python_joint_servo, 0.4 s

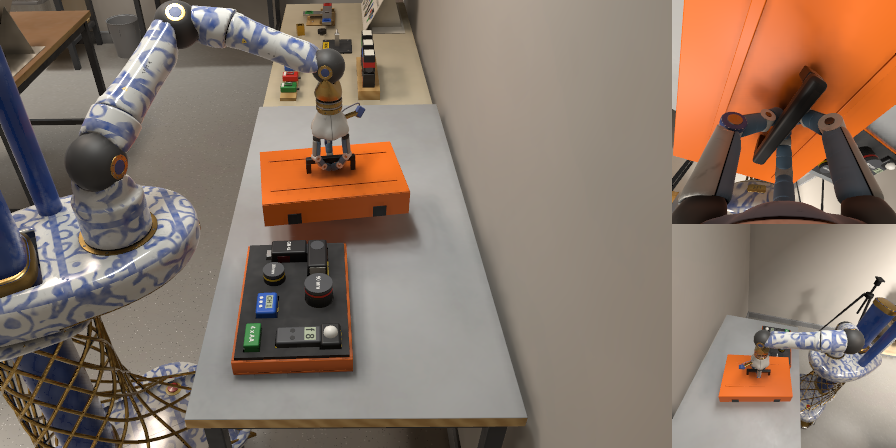R joints -43 57 -68 92 55 70 73, 566 11 167, 0 0 -100, -34 -94 0, 0, tips 0 -8 144, 5 4 143, -6 3 143. Torso joints 575. Base. Camera 48 -1052 916, 35 70 -62, 89 -46 -2
arm.servo_j([-0.745, 0.993, -1.182, 1.601, 0.965, 1.227, 1.281])
arm.gripper.move(0.000)
arm.move_thumb(0.000, -0.008, 0.144)
arm.move_index(0.005, 0.004, 0.143)
arm.move_middle(-0.006, 0.003, 0.143)
torso.move(0.575)
base.move(0.000, 0.000, 0.000)

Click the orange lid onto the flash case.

arm.servo_j([-0.735, 0.829, -1.225, 1.750, 0.835, 1.195, 0.812])
arm.move_thumb(0.000, 0.002, 0.138)
arm.move_index(-0.006, -0.003, 0.135)
arm.move_middle(0.007, -0.005, 0.134)
